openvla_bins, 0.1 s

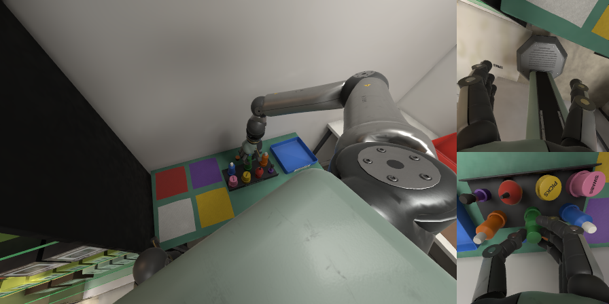R 107 31 831, -1 58 81, -95 24 -19, 19, tips 0 -18 145, 23 14 146, 0 19 147, -23 14 146. L -181 404 577, 0 58 82, 83 -45 32, 126, tips 0 76 145, 23 -74 147, 0 -74 147, -23 -74 147. Base. Camera 806, 0 -58 -82

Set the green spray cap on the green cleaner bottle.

128 128 128 128 128 128 7 128 128 128 128 128 128 128 130 129 128 128 128 128 128 128 128 128 128 255 128 128 128 128 128 128 128 128 128 128 128 128 128 128 128
